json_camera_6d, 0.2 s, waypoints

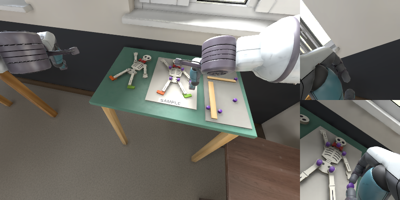R 193 -77 579, 0 59 81, 29 -77 57, 2, tips 24 41 133, 27 72 135, 9 55 81. L -371 -169 522, -21 24 95, 44 89 -12, 8, tips 25 -38 133, 26 -79 136, 9 -54 93. Base. Camera 473, 0 -59 -81
{"right": {"position": [0.193, -0.077, 0.579], "rotation": [-0.958, -0.232, 0.170, 0.288, -0.773, 0.565], "gripper": 0.002, "thumb": [0.024, 0.041, 0.133], "index": [0.027, 0.072, 0.135], "middle": [0.009, 0.055, 0.081]}, "left": {"position": [-0.371, -0.169, 0.522], "rotation": [0.874, -0.390, 0.291, 0.438, 0.890, -0.124], "gripper": 0.008, "thumb": [0.025, -0.038, 0.133], "index": [0.026, -0.079, 0.136], "middle": [0.009, -0.054, 0.093]}, "base": [0.000, 0.000, 0.000]}

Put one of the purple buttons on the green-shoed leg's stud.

{"right": {"position": [0.143, -0.094, 0.591], "rotation": [-0.958, -0.231, 0.168, 0.286, -0.775, 0.564], "gripper": 0.000, "thumb": [0.025, 0.044, 0.132], "index": [0.028, 0.070, 0.134], "middle": [0.009, 0.055, 0.081]}, "left": {"position": [-0.370, -0.168, 0.523], "rotation": [0.873, -0.391, 0.290, 0.442, 0.887, -0.133], "gripper": 0.008, "thumb": [0.025, -0.038, 0.133], "index": [0.026, -0.079, 0.136], "middle": [0.009, -0.054, 0.093]}, "base": [0.001, 0.000, 0.000]}
